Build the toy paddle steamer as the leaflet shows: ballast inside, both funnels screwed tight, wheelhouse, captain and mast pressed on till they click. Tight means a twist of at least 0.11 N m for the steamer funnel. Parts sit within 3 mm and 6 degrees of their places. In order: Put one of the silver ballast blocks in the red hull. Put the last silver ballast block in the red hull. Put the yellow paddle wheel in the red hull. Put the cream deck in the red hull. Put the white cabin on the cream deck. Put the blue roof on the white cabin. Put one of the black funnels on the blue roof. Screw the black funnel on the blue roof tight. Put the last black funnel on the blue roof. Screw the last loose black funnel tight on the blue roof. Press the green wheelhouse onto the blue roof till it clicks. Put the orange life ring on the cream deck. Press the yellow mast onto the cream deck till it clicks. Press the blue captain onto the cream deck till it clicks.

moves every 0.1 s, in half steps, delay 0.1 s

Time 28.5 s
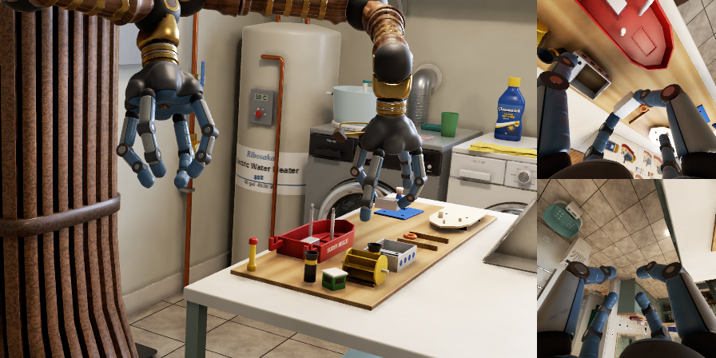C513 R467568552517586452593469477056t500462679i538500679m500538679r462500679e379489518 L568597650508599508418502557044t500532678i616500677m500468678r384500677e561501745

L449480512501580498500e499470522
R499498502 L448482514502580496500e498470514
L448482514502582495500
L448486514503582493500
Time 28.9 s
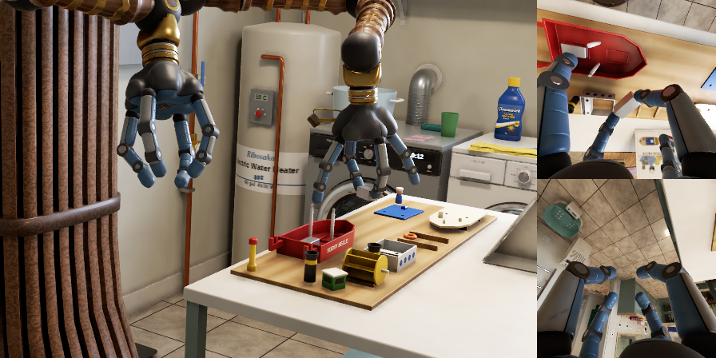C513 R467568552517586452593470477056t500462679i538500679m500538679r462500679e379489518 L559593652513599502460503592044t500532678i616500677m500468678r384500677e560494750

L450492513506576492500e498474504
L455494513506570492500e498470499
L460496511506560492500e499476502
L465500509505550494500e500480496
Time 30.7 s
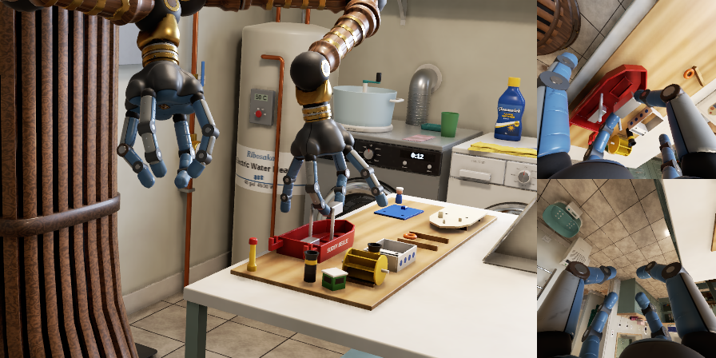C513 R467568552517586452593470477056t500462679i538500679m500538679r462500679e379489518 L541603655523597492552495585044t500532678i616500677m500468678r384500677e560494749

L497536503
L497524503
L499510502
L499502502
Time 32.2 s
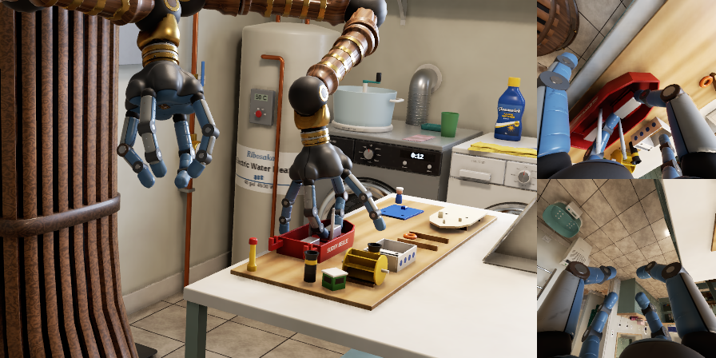C513 R467568552517586452593470477056t500462679i538500679m500538679r462500679e379489518 L541616655523597492552495585044t500532678i616500677m500468678r384500677e560502748

L495500502
L497500501501500503500
L499500502501500507500
L502502501500500509500
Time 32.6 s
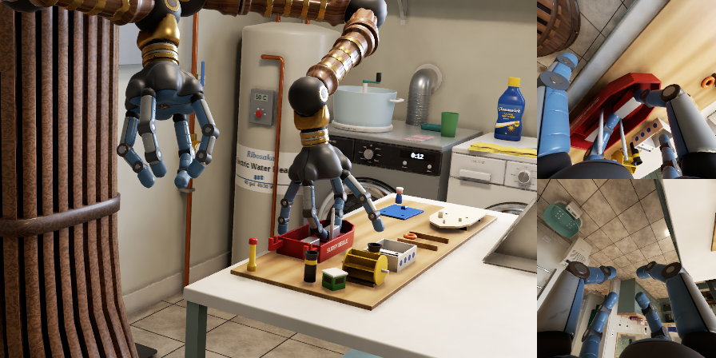C513 R467568552517586452593469477056t500462679i538500679m500538679r462500679e379489518 L540616655521597492552495585044t500532678i616500677m500468678r384500677e560503747

L504502502500500511500
L504502502500500511500
L504502502499500508500
L504504502500500504500
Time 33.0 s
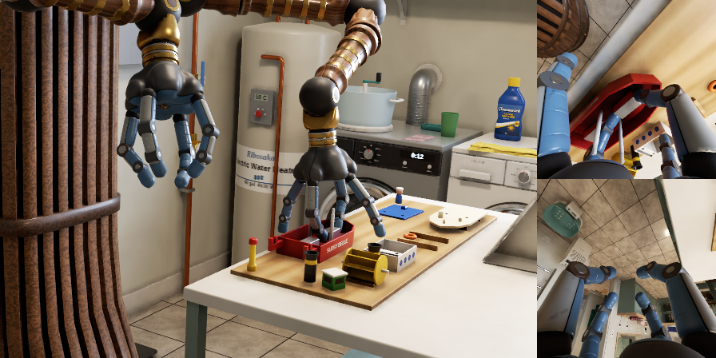C513 R467568552517586452593469477056t500462679i538500679m500538679r462500679e379489518 L541617655514599493552499585044t500532678i616500677m500468678r384500677e560503749

L501502503
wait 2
Lt500493497m500510496
Lt500500501m500501500
Lt500501500m500499500
Lt500502500m500499500
Lm500499500
hold
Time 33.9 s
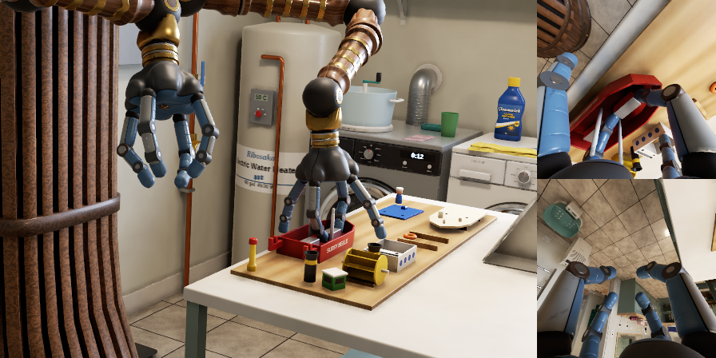C513 R467568552517586452593470477056t500462679i538500679m500538679r462500679e379489518 L541618655513599493552500585048t500534678i616500677m500466678r384500677e560503750

hold
Lm500499499
L499498502
L499496502
L499494502
hold
L499490502t500501500i514500493m500499501r486500493
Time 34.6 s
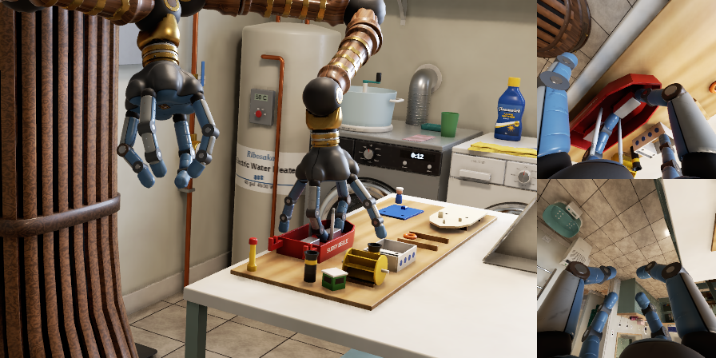C513 R467568552517586452593470477056t500462679i538500679m500538679r462500679e379489518 L542617655513599493552500585050t500535678i616500677m500465678r384500677e560503750

L499476502i517500491r480500489e502478501
L499458502t500502500i517500490m500499501r477500485
L497446501i516500489r485500489
L499438502i514500489r489500491
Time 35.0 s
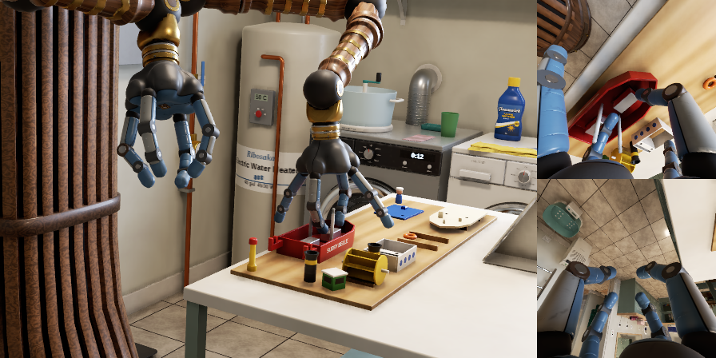C513 R467568552517586452593470477056t500462679i538500679m500538679r462500679e379489518 L542613655513599493552500585052t500535678i629500670m500464678r369500669e560498750

L499436502r493500495
L499442502i506500495e498460505
L497452501r498500498e498464504
L499468502e498476499
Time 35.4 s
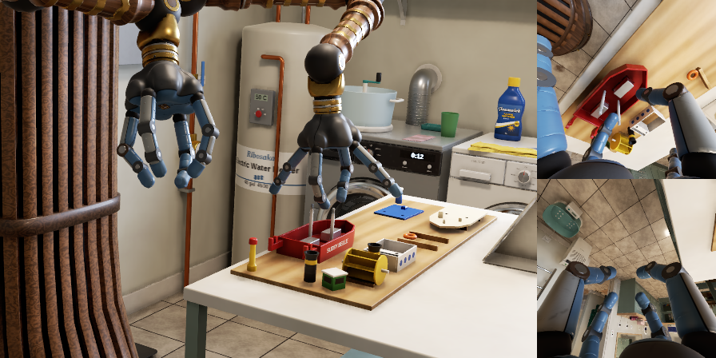C513 R467568552517586452593469477056t500462679i538500679m500538679r462500679e379489518 L541599655513599493552500585053t500537678i645500659m500464679r355500658e559489753

L499486502
hold
hold
hold
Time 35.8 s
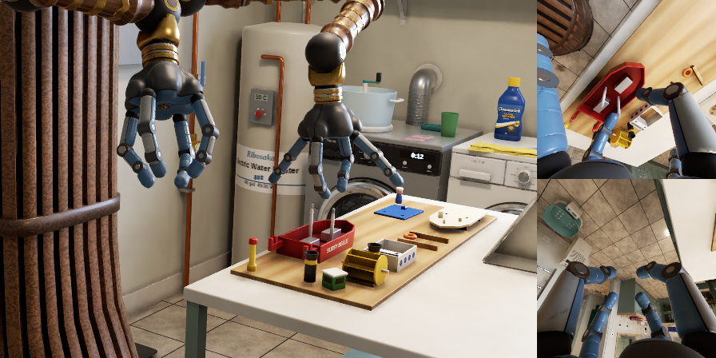C513 R467568552517586452593470477056t500462679i538500679m500538679r462500679e379489518 L541594655513599493552500585053t500537678i646500658m500464679r354500657e559486753

hold
R492494483498504495500 L501488487498490504500t500506500m500494500
R487490461495506491500 L505478469498474505500t500512500m500488500
R480486438495510487500 L509482445498456505500
R472482421493512481500e402498517 L513490422497442507500e510524425
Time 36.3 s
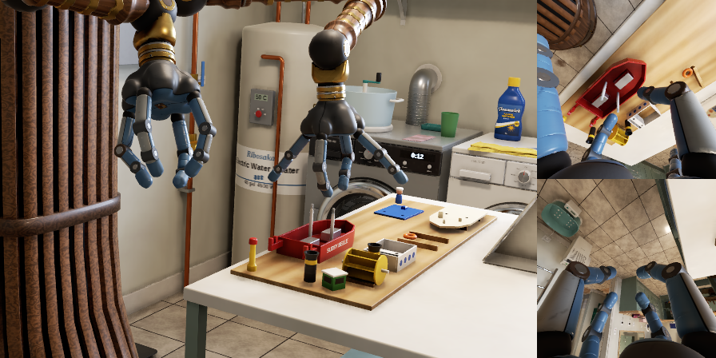C513 R467568549518585451591467476056t500462679i538500679m500538679r462500679e373489519 L542593652511599493547501588059t500540678i646500658m500461679r354500657e559486751

R464480405491514476500e384502529 L519500405496428509500e508532409
R461476392488516473500e378510537 L522506394498418510500e503542401
R462476395488516473500e387516541 L521514389498416510500e503546392
R467476404490514474500e402522542 L521518391497416507500e496542393
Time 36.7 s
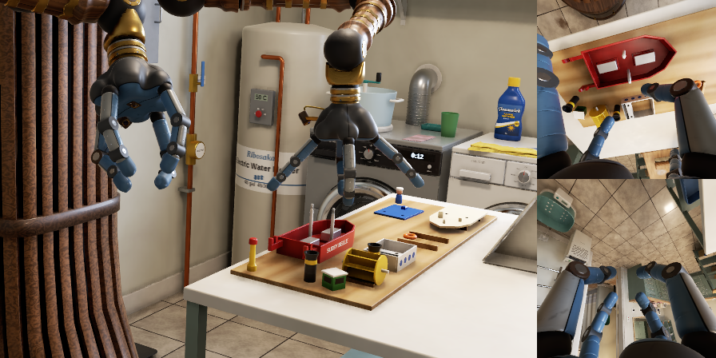C513 R460563527525578443581451469056t500462679i538500679m500538679r462500679e348489525 L546592631507600496491504600077t500548678i646500658m500452679r354500657e561493732

R471480419493512477500e421520539 L521522400498418505500e486540395
R475482434493508481500 L520524408499426506500e483540407
R483486451493506486500 L516528420498438504500e480536414
R489490466496504489500 L515530437499450502500e480530432
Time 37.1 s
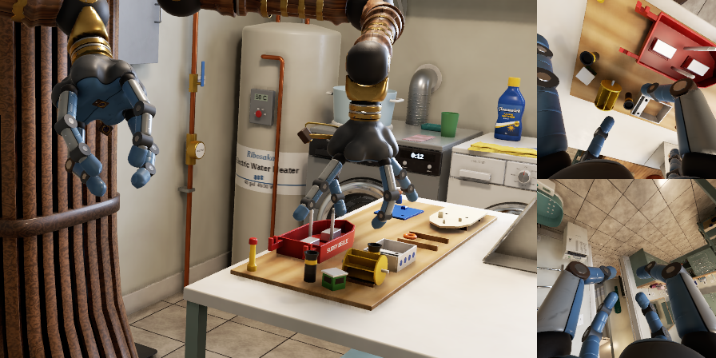C513 R454559509531571437570438464056t500462679i538500679m500538679r462500679e330492533 L550596610502600499439502579077t500548678i646500658m500452679r354500657e559502710

R493492486496502494500 L512528459500466500500
R496496498 L505524478498480499500
L503512493496492498500
L501504503
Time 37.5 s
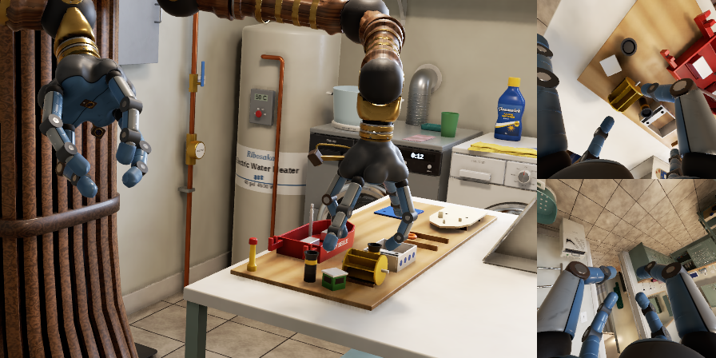C513 R452558502534567434565432465056t500462679i538500679m500538679r462500679e326494536 L553604597499600501415499553077t500548678i646500658m500452679r354500657e555508698

hold
hold
L499498502500500500500
hold
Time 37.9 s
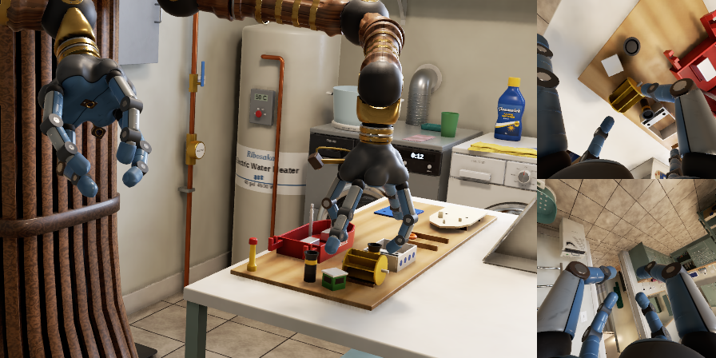C513 R452558502534567434565432465056t500462679i538500679m500538679r462500679e326494536 L553604597500600500415500553077t500548678i646500658m500452679r354500657e555508699

hold
hold
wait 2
R499496506
L500496504
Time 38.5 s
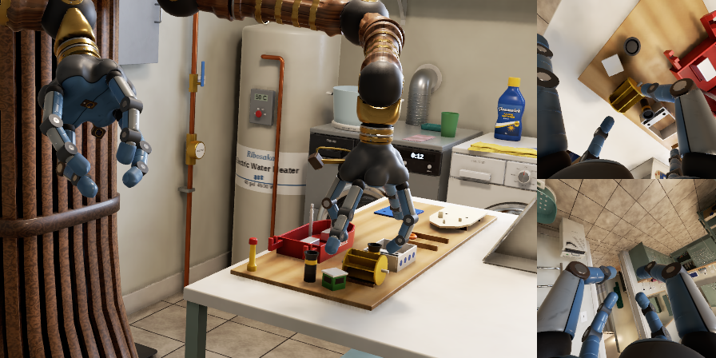C513 R452558502534567434565432465056t500462679i538500679m500538679r462500679e326494536 L553604597500600500415500552077t500548678i646500658m500452679r354500657e555508698

hold
L498498504
hold
L499502502
L501514503
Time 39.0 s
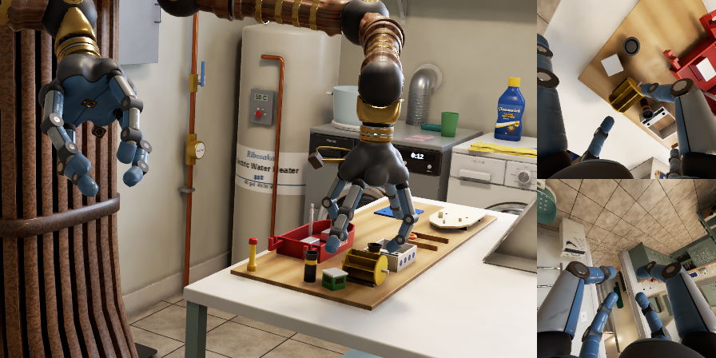C513 R452557503534567434565432465056t500462679i538500679m500538679r462500679e326494536 L553604597500600500415500552077t500548678i646500658m500452679r354500657e555508699

L500528504
L498530504
L499522502
L501510503
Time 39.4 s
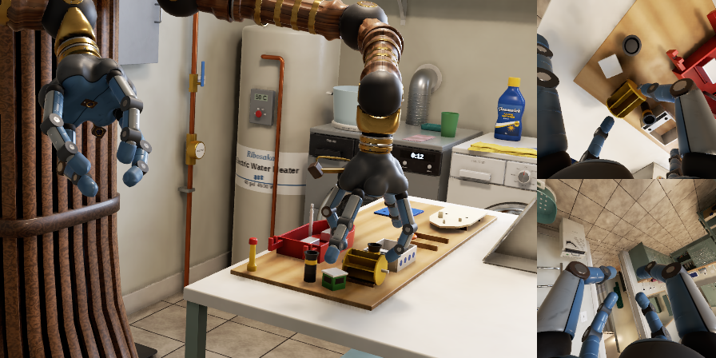C513 R452557502534567434565432465056t500462679i538500679m500538679r462500679e326494536 L553609597500600500415500552077t500548678i646500658m500452679r354500657e555511698

hold
hold
hold
Lt500496500m500505500
L499498502500502500500
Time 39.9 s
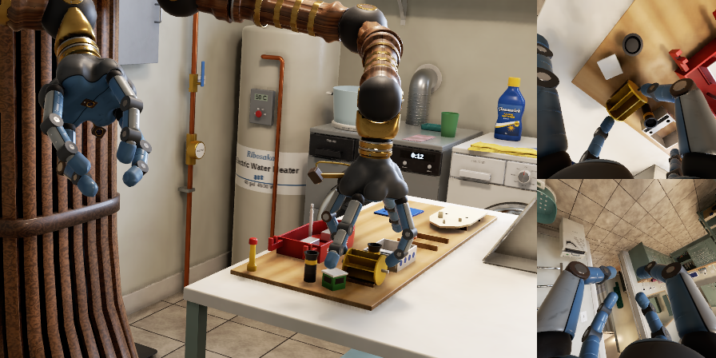C513 R452557502534567434565432465056t500462679i538500679m500538679r462500679e326494536 L553611597500600500415500552077t500548678i646500658m500452679r354500657e555512698

hold
Lt500496500m500505500
Lm500505500
Lt500496500
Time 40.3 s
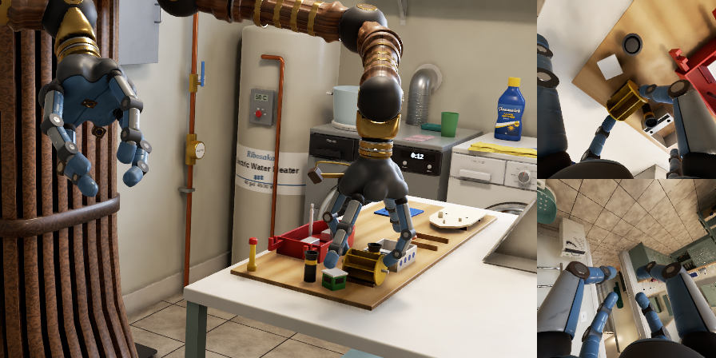C513 R452557502534567434565432465056t500462679i538500679m500538679r462500679e326494536 L553611597500600500415500553068t500545678i646500658m500456679r354500657e554512698

Lt500499500m500499500
L498498504500498500500t500497499i499500501m500506498r501500502
Lt500492497i495500504m500513495r505500504
L498500504500502500500t500489496i492500507m500519493r508500506
